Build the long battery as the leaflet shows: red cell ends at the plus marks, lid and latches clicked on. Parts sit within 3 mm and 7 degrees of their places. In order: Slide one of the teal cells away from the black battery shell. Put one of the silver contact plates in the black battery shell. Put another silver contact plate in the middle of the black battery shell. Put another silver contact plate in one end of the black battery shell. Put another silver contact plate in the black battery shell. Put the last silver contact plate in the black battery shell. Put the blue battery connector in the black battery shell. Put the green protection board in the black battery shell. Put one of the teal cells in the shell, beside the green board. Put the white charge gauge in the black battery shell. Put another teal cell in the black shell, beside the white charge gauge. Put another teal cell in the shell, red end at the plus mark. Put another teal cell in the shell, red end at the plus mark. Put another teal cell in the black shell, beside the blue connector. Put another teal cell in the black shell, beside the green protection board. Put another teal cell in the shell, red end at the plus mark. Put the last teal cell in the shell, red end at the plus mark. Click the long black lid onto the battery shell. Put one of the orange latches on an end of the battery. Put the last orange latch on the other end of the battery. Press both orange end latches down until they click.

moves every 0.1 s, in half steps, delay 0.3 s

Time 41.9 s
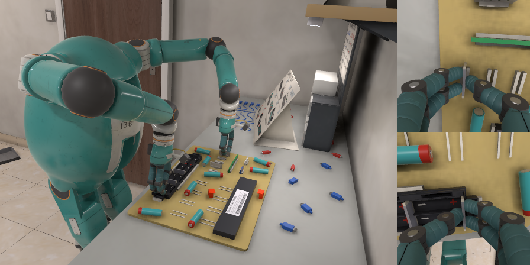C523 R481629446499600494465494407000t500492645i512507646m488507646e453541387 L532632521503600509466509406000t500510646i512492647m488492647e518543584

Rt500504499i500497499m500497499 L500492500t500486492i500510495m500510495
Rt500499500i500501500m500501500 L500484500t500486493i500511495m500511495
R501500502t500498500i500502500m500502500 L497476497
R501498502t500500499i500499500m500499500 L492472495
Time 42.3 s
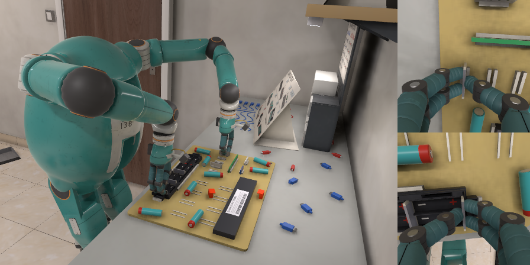C523 R481629446499600494465494407000t500492645i512507646m488507646e453541387 L532631521503600509466509406000t500508644i512493646m488493646e517543584

R500492500t500499500i500500499m500500499 L479472484e500478489
R500486500t500495500i500505500m500504500 L463476473
R503480501t500494500i500507500m500506500 L439482456
R510476503500504500500i500505500m500505500 L422488443
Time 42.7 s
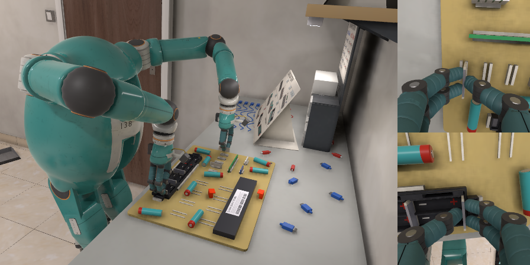C523 R481628446499600494465494407001t500490645i512508647m488509647e453541387 L530626519503600509466509406000t500508644i512493646m488493646e517540583

R529474509500520500500i500503500m500503500 L414494438
R548474517500540500500 L413500436
R577478525500564500500 L419508440
R600482534498580501500e554498555 L428514447
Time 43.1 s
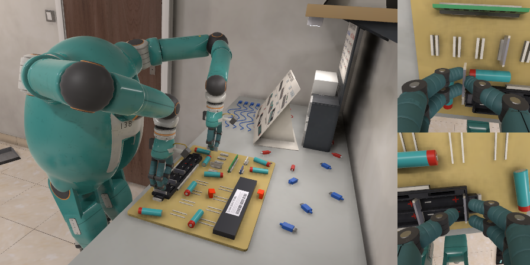C523 R484623447499600494459494409013t500484645i512514646m488514646e453539388 L514623508503600509466509406000t500508644i512493646m488493646e519539573

R612486538498586501500e558500566 L445518460500500500500
R612488538498586501500e555506570 L463518473
R612492538500586500500 L481512488
R612500538499586498500
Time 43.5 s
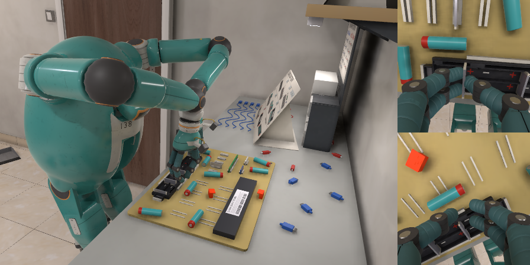C523 R503619454495600496417493444013t500484645i512515647m488515646e464538399 L499625497504600509466510406000t500508644i512493646m488493646e521541558

R606504534499582498500 L500500500
R594508532499574498500
R572512523499556498500
R548514515499538498500
